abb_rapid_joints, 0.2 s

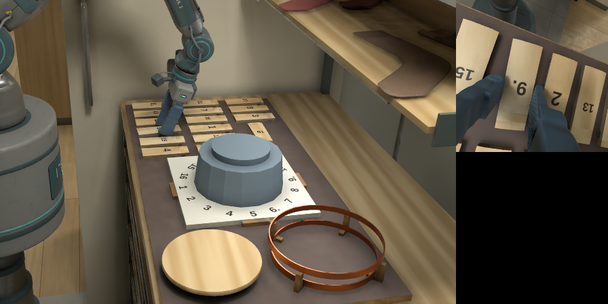R joints -21 45 110 19 45 -1, 423 211 33, -35 11 -93, -8 99 15, 37. Torso joints 247. Base. Camera 347 -1234 701, 16 87 -46, 99 -15 5
MoveAbsJ [-21.0,44.5,109.5,19.0,44.7,-0.7], vmax, fine, tool0;
g_MoveTo 37.1;
Set_torso [247.1];
Set_base [0.0,0.0,0.0];

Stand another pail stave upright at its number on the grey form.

MoveAbsJ [-20.6,42.7,110.5,17.3,44.7,0.0], vmax, fine, tool0;
g_MoveTo 27.2;
